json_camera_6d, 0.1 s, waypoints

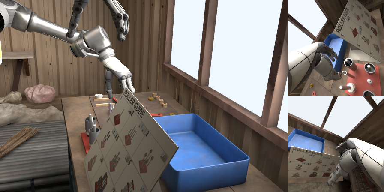R -114 -149 707, -4 94 34, 100 6 -6, 104, tips 9 -10 133, 25 112 135, 7 113 135, -11 113 131. L -98 5 1099, -4 94 33, -86 -20 47, 50, tips 13 -18 134, 25 -84 135, 7 -84 135, -11 -44 71. Base. Camera 569, 4 -94 -33
{"right": {"position": [-0.114, -0.149, 0.707], "rotation": [0.078, -0.334, 0.939, 0.996, 0.064, -0.060], "gripper": 0.104, "thumb": [0.009, -0.010, 0.133], "index": [0.025, 0.112, 0.135], "middle": [0.007, 0.113, 0.135], "ring": [-0.011, 0.113, 0.131]}, "left": {"position": [-0.098, 0.005, 1.099], "rotation": [-0.514, 0.262, -0.817, -0.857, -0.205, 0.474], "gripper": 0.050, "thumb": [0.013, -0.018, 0.134], "index": [0.025, -0.084, 0.135], "middle": [0.007, -0.084, 0.135], "ring": [-0.011, -0.044, 0.071]}, "base": [0.000, 0.000, 0.000]}

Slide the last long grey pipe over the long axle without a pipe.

{"right": {"position": [-0.113, -0.150, 0.708], "rotation": [0.064, -0.332, 0.941, 0.997, 0.059, -0.047], "gripper": 0.104, "thumb": [0.009, -0.010, 0.133], "index": [0.025, 0.112, 0.135], "middle": [0.007, 0.113, 0.135], "ring": [-0.011, 0.113, 0.131]}, "left": {"position": [-0.098, -0.038, 1.190], "rotation": [-0.522, 0.263, -0.811, -0.852, -0.205, 0.482], "gripper": 0.051, "thumb": [0.013, -0.017, 0.134], "index": [0.025, -0.084, 0.135], "middle": [0.007, -0.084, 0.135], "ring": [-0.011, -0.044, 0.070]}, "base": [0.000, 0.000, 0.000]}
